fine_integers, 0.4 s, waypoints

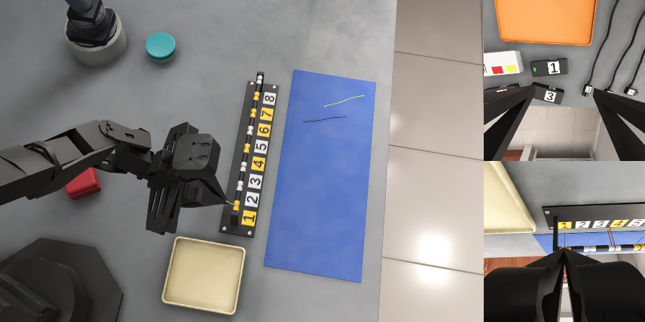R 284 -281 874, 74 0 -68, -1 100 -2, 0. L 395 471 999, -2 3 -100, 1 100 3, 66. Camera 333 -495 1547, -4 38 -92, 99 17 2
28364,-28127,87429,-239,23156,-159,0,39521,47082,99902,-166,-31255,-500,6600

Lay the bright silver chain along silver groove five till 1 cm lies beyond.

30939,-25936,88583,21,23185,17,0,39538,47087,99915,-173,-31256,-515,6600
